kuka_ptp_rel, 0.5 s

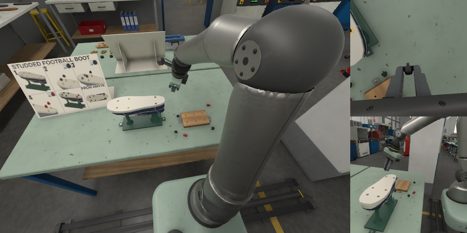R joints 14 10 20 113 3 38 -63, 535 57 178, 33 12 -94, 87 -42 25, 17. Torso joints 448. Camera 6 138 631, 60 -10 -79, -16 -99 0

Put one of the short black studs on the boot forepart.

PTP_REL {A1 -4.56, A2 -7.24, A3 6.53, A4 5.15, A5 -11.08, A6 -10.66, A7 -22.31}
GRIP(0.2)
